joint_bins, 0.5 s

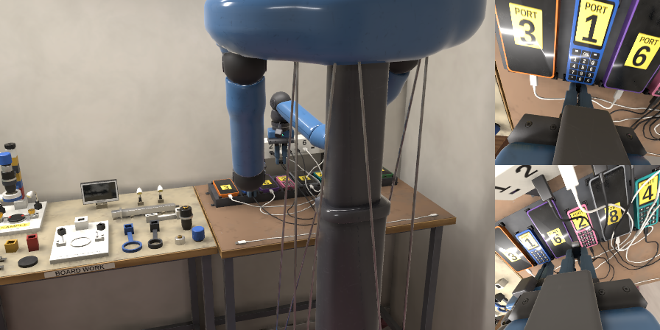R joints -21 28 83 0 -111 33, 556 -28 960, 0 0 -100, -20 -98 0, 15. L joints -15 12 90 0 -102 15, 497 102 868, 1 0 -100, 0 -100 0, 8. Torso joints 744. Base. Camera -1200 526 1608, 91 -22 -34, -24 -97 -3

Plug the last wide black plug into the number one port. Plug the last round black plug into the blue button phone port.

128 128 127 128 128 128 0 128 128 127 128 128 128 56 128 128 128 128
